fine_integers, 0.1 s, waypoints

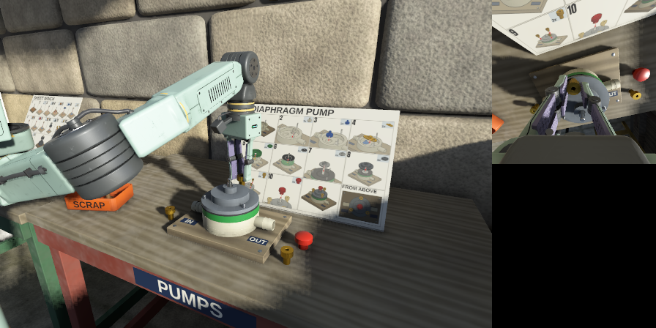R 568 -376 126, 0 0 -100, -24 -97 0, 23. Base. Camera 7 -710 372, 82 47 -33, 49 -87 -1
56784,-37595,12577,31162,-3750,-52,2267,0,0,0

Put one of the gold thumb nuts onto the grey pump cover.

56795,-37597,12471,31179,-3831,-15,1679,19,-45,3
